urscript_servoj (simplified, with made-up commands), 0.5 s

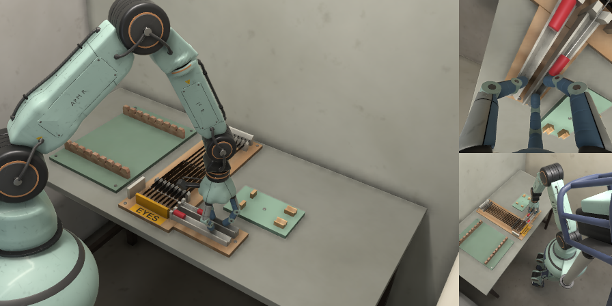R joints 49 37 115 14 23 -45, 271 -342 35, 0 -1 -100, 96 -28 0, 31, tips 0 -23 146, 20 12 147, -20 12 146. Torso joints 284. Base. Camera -728 -626 989, 79 20 -58, 28 -96 5
servoj([0.8522, 0.6515, 2.0047, 0.2422, 0.4042, -0.7838])
rq_move(200)
set_thumb([0.000, -0.023, 0.146])
set_index([0.020, 0.012, 0.147])
set_middle([-0.020, 0.012, 0.146])
set_torso([0.284])
set_base([0.000, 0.000, 0.0000])

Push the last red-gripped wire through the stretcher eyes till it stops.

servoj([0.7710, 0.6165, 2.0782, 0.2547, 0.3598, -0.7189])
rq_move(198)
